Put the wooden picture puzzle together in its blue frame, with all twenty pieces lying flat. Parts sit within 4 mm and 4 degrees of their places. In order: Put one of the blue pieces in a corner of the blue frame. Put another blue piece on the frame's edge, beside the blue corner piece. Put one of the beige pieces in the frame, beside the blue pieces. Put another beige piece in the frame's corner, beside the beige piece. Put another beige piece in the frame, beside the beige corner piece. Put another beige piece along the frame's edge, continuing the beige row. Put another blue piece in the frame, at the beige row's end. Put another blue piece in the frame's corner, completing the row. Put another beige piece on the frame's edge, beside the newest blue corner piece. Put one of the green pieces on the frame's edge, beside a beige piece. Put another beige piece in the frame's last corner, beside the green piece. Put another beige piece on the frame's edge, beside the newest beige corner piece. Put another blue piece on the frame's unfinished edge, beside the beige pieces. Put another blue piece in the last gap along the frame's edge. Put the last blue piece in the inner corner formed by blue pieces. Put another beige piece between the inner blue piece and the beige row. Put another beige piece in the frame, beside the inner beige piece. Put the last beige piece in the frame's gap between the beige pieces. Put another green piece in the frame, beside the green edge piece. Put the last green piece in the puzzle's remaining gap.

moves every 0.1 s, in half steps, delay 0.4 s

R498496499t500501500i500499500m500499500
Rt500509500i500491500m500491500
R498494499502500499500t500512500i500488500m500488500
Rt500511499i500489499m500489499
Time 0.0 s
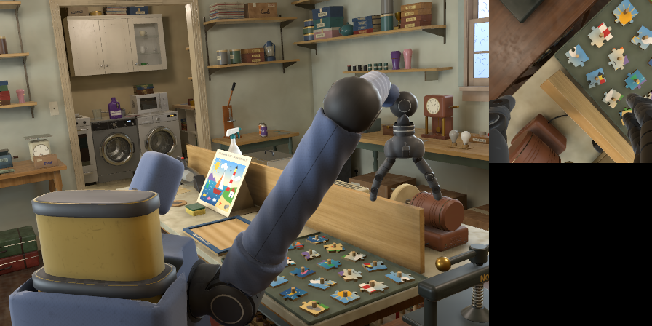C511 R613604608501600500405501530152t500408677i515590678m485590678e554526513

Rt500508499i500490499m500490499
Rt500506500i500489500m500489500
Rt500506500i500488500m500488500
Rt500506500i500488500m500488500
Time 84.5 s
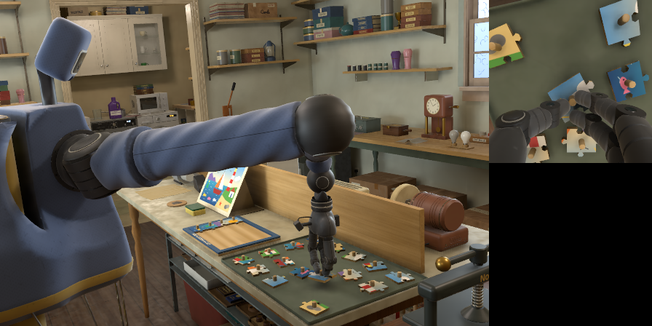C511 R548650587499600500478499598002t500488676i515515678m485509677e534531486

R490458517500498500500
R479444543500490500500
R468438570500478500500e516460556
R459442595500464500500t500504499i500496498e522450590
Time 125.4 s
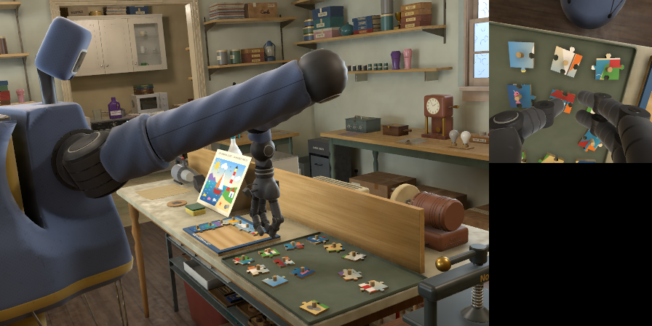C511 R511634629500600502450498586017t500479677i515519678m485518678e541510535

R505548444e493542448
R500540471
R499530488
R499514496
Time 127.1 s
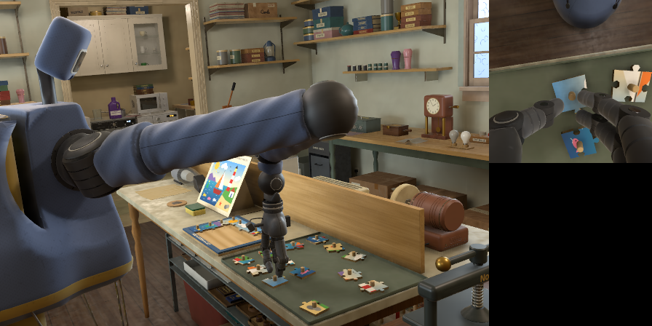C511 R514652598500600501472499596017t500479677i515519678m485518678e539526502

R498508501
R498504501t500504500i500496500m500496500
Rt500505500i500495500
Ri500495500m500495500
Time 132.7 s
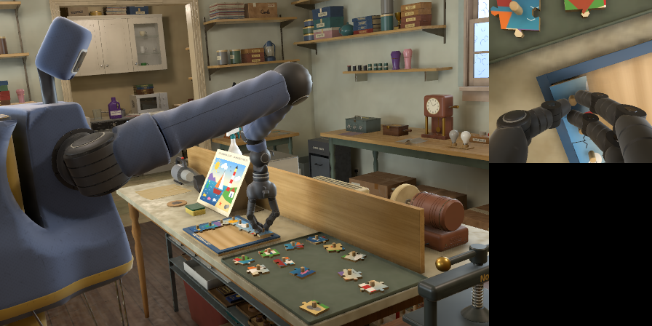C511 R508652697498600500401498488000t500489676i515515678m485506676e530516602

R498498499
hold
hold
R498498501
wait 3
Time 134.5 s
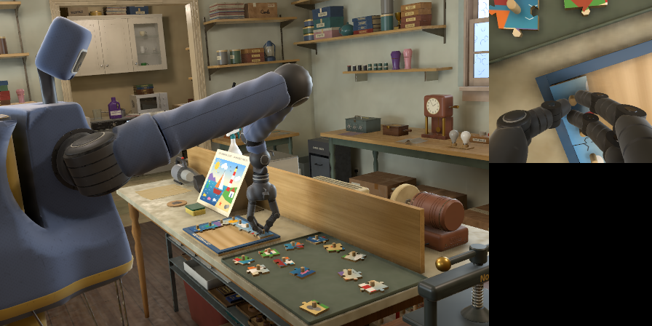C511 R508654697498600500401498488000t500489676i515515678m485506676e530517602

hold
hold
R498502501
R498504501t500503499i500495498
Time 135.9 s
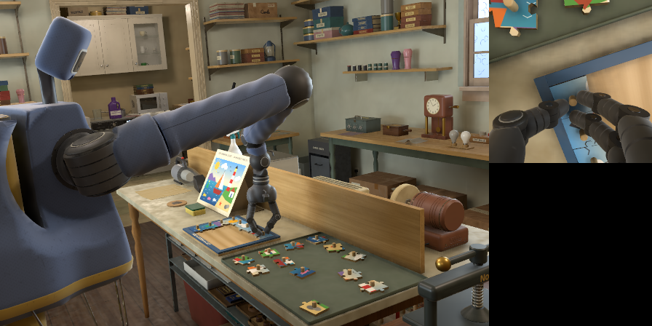C511 R508655697498600500401498488007t500485675i515519678m485510676e530519602

R568436441500526500500t500501500
R585448428498536501500
R592464421498544501500i500499500
R594476421498548501500e525504414
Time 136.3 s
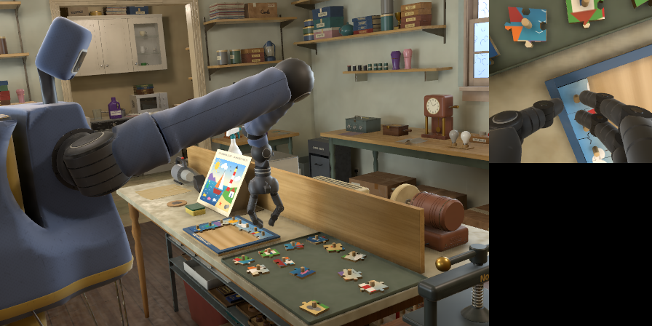C511 R512645694499600501400499493018t500479677i515521678m485518677e531514598

R597486418498552499500e523506412
R597490418499552498500e520514417
R596494416499554498500e518518418
R596496416498552501500e515520423
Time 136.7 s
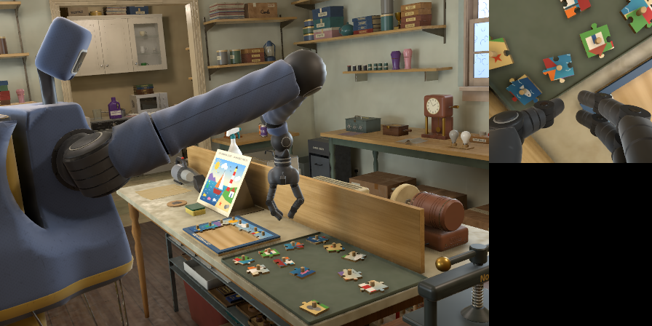C511 R531635678499600501402498521017t500480677i515519678m485519678e536509578

R595506418498546501500e513524430
R593518419498542499500e511530438
R585530428499536498500e511534451
R573538437499526498500e510534462
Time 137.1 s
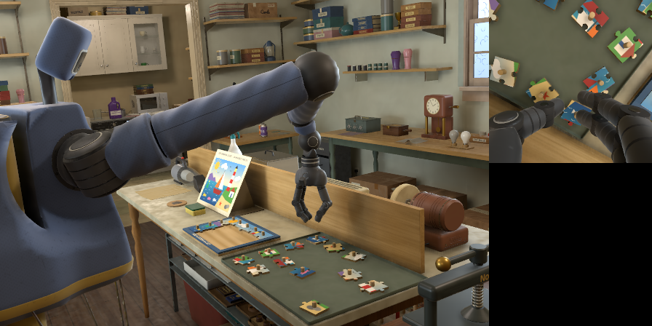C511 R553634659499600501419498558017t500480677i515519678m485519678e541511558

R555544451499514498500
R534546467
R518538482
R507528494499500498500
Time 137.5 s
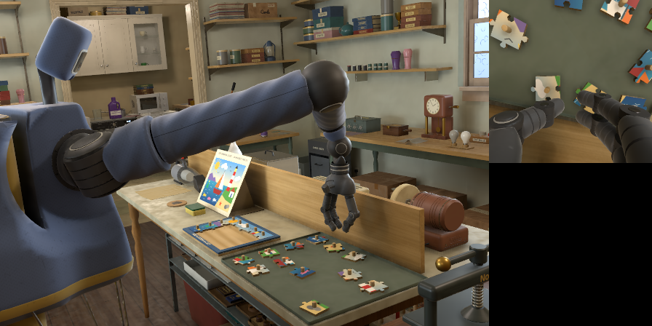C511 R573640641499600501440498580017t500480677i515519678m485519678e543516543

R500514500
hold
hold
R498496499
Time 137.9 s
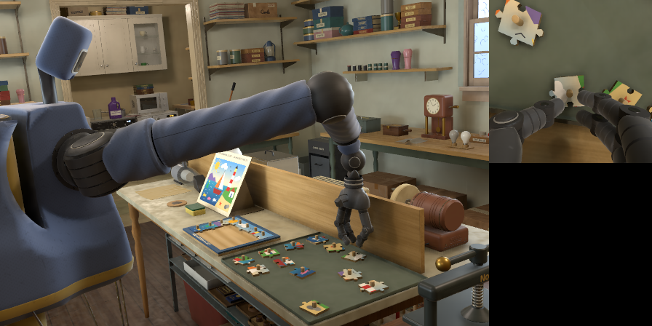C511 R581649635499600501443499582017t500480677i515519678m485519678e545522539

hold
R499502498
R499508496499502498500
R499514496
R498518499
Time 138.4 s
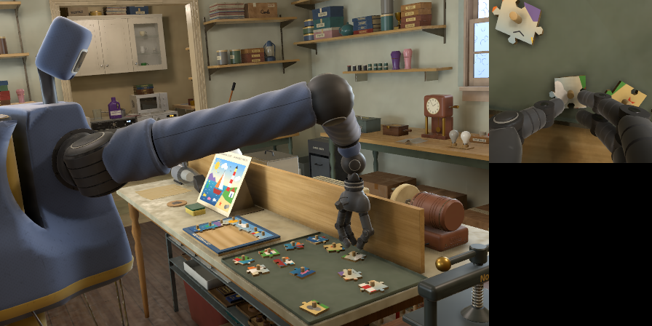C511 R581651635499600501443499582017t500480677i515519678m485519678e545524539

R498516501
R498512501
R496506501
R496502501t500504500i500496500m500495500e500500506
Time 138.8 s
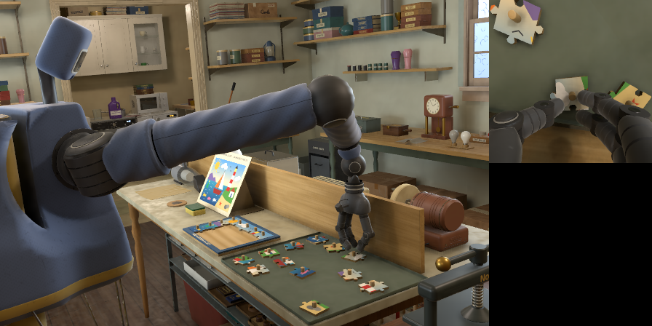C511 R581653634500600500444500583017t500480677i515519678m485519678e545525539

R498500501t500505500i500495500e500502508
Rt500505500i500495500m500494500
Rt500505500i500500499m500494500
Rt500505500i500501500m500494500
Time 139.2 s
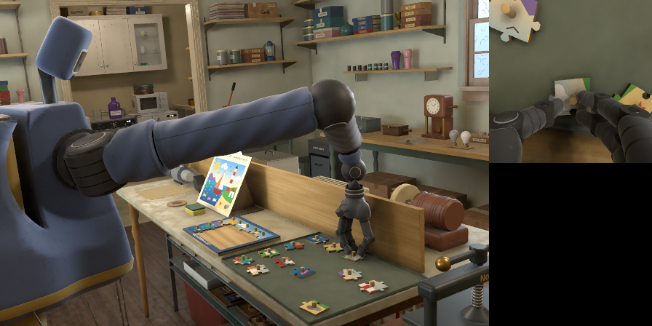C511 R581657634500600500444500583017t500480677i515519678m485519678e546527540

Rt500505500m500494500
Rt500505500
Rt500501499i500497499m500499499
Rt500502498i500494498m500498498
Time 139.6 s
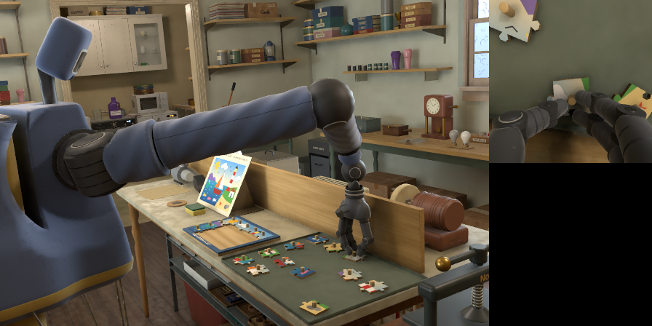C511 R581657634500600500444500583006t500485677i515515678m485513678e546526540

Rt500502498
Rt500504498m500498499
R496492499t500504499
R496486499
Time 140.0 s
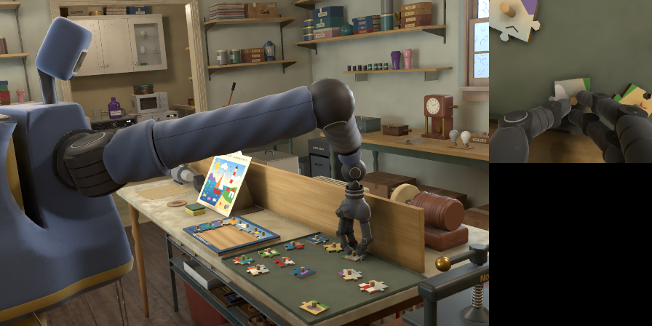C511 R581657634500600500444500583001t500489676i515517678m485507678e546526540

R498478501
R498474501
R498472501
R498474501
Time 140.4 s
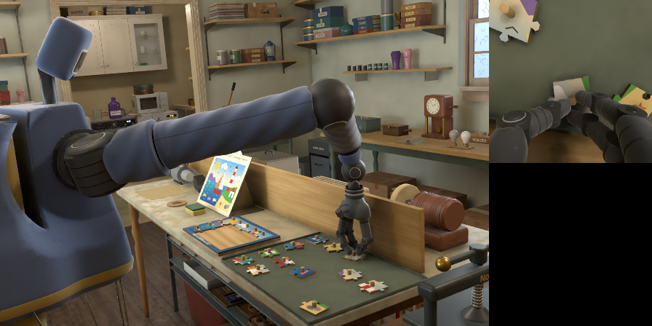C511 R581657634500600500444500583000t500489676i515516678m485506677e546526540

R498482501
R496488499
hold
hold
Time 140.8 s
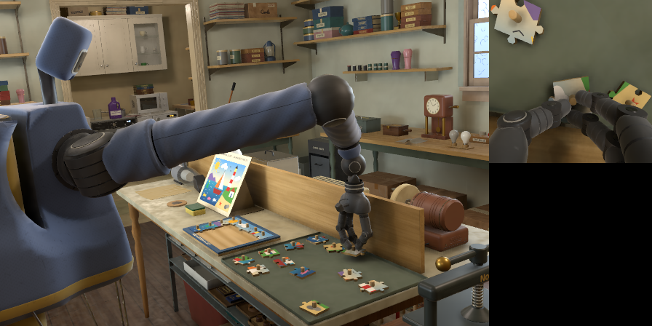C511 R581652634500600501444499583000t500489676i515516678m485506676e545524539

R498496501
hold
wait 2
R496496501
hold
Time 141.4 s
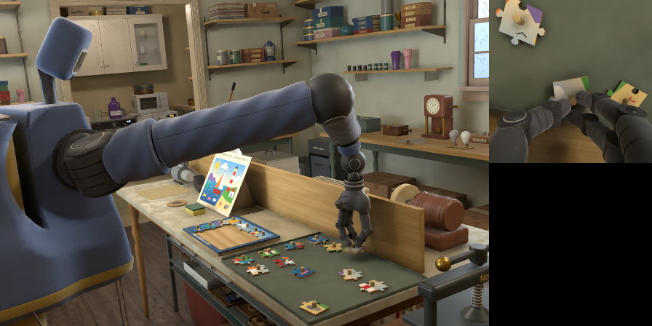C511 R581650634500600500444500583000t500489676i515516678m485506676e545523539

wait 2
R490478503
R482456509500498500500e495478506
R460440526500488500500
R433436542500478500500
R410444557500468500500
R397460567500458500500e491470548
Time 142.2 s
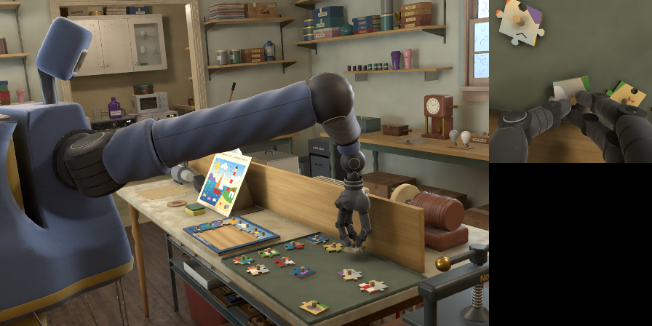C511 R581649634500600500444500583000t500489676i515516678m485505676e545522538

R388476572500450500500e490472559
R386486574501444502500e492482565
R384494573501442502500e491488571
R386498573501442502500e488486574
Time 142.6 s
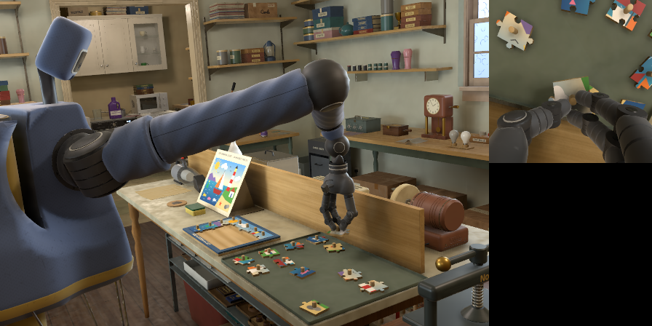C511 R568636643500600501431499573000t500489676i515516678m485505676e543515542

R384502573501442502500e484488582
R384506573501442502500e483494586
R386512573501446502500e482500589
R389522570502452501500e480508589
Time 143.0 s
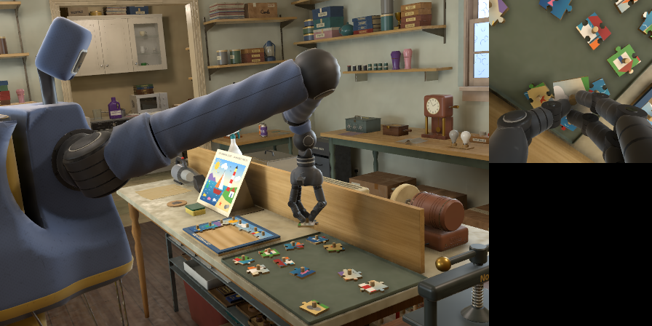C511 R543633659500600501408499539000t500489676i515516678m485505676e540509556

R395534563502462501500e479518587
R408542558501472502500e483530580
R431548543501484502500e489538563
R450550529e494538545
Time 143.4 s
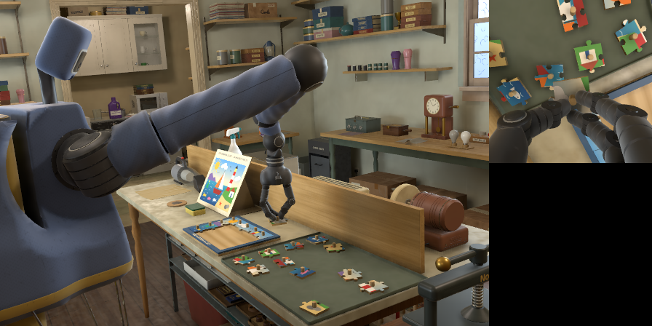C511 R518635676499600501400499497000t500489676i515516678m485505676e536506576

R473542516502500501500e499530525
R488530508502500501500e503526512
R494514502
hold
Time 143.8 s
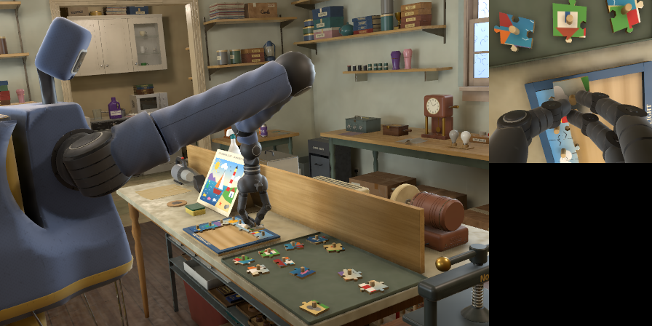C511 R499644688498600501403498475000t500489676i515516678m485505676e531510595

hold
R498498501
hold
hold
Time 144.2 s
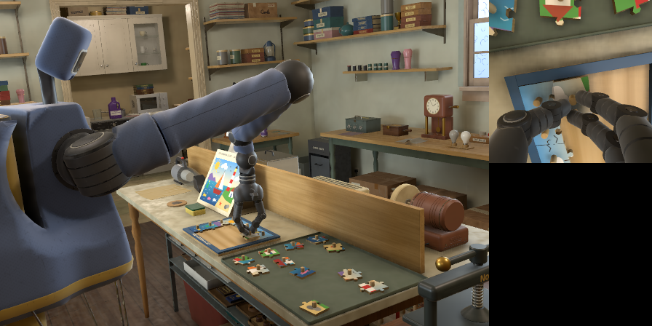C511 R495652691497600501403497474000t500489676i515516678m485505676e531515599

R500498500
hold
R498498501
hold
hold
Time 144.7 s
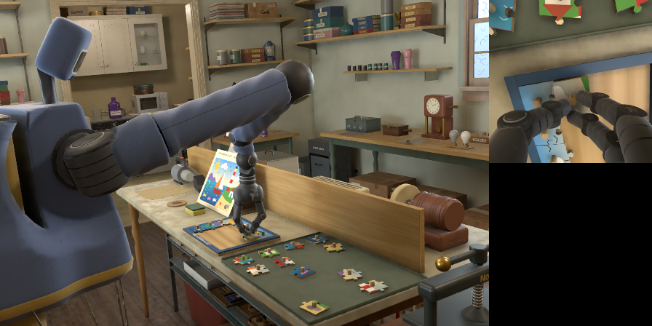C511 R495652691497600502403497474000t500489676i515516678m485505676e531515599

R498500501
R496500501500502500500
R496502501
hold
R498502501
R498502501
R498504499
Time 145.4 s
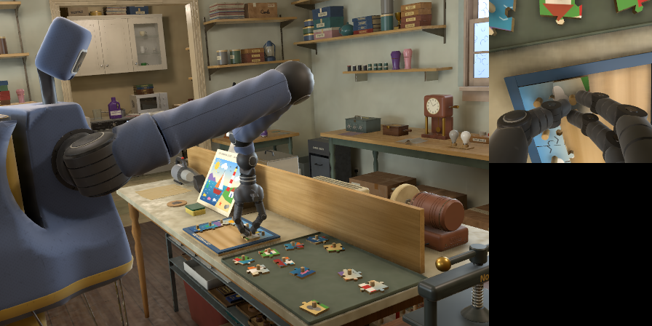C511 R496652691497600502403497475000t500489676i515516678m485505676e531516599

R496504499t500503499i500494498
R496504501
R498504501
R498504501
